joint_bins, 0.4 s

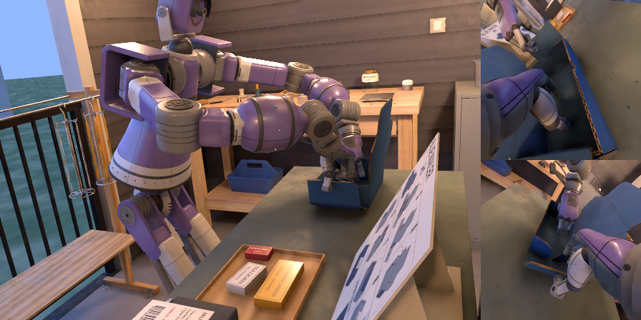R joints 94 44 -82 86 101 -56 -42, 528 -113 78, 0 0 -100, 25 97 0, 29, tips 16 16 107, 16 78 107, 6 43 74, -10 40 66. L joints 94 39 -95 87 95 -38 -46, 535 76 17, 19 2 -98, -15 99 -1, 30, tips 12 -14 123, 15 -75 124, 6 -43 73, -10 -41 64. Torso joints 468. Base. Camera 763 -1093 468, -43 86 -28, 90 41 -11

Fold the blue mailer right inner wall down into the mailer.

149 100 114 123 109 113 167 79 127 127 128 128 128 128 128 128 128 128 128 128 127 128 128 127 128 128 128 93 128 128 128 128 128 128 128 128 128 128 128 128 129 128 128 128
